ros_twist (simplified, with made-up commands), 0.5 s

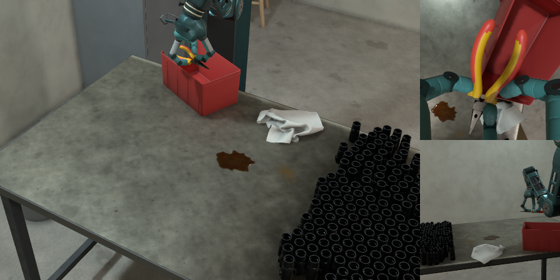R 332 -199 182, -7 13 -99, -24 96 15, 29, tips 0 -31 138, 19 11 134, -14 8 130. Camera 1750 -554 1053, -75 22 -63, 26 97 2

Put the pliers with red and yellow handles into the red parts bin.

twist: {linear: {x: -0.159, y: 0.101, z: -0.079}, angular: {x: 0.09, y: 0.05, z: 0.02}}
gripper: {position: 0.015}
thumb: {thumb_x: 0.000, thumb_y: 0.000, thumb_z: 0.000}
index: {index_x: 0.000, index_y: 0.000, index_z: 0.000}
middle: {middle_x: 0.000, middle_y: 0.000, middle_z: 0.000}
